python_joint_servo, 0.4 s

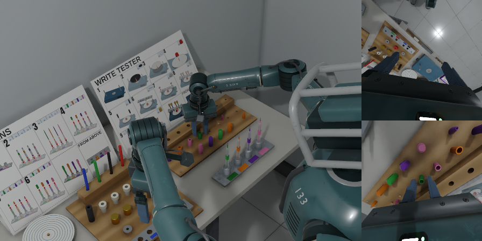R joints 72 64 -82 76 -96 80 -107, 489 -454 893, 0 0 -100, 87 50 0, 28. L joints 126 27 -103 87 -58 97 -122, 452 110 1203, 0 0 -100, 0 100 0, 110. Torso joints 426. Base. Camera 144 819 2134, 23 -71 -67, -96 -27 -4
right.servo_j([1.250, 1.117, -1.428, 1.335, -1.671, 1.394, -1.876])
right.gripper.move(0.028)
left.servo_j([2.204, 0.476, -1.790, 1.523, -1.018, 1.685, -2.124])
left.gripper.move(0.110)
torso.move(0.426)
base.move(0.000, 0.000, 0.000)

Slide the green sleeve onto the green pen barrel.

right.servo_j([1.228, 1.110, -1.434, 1.325, -1.676, 1.365, -1.878])
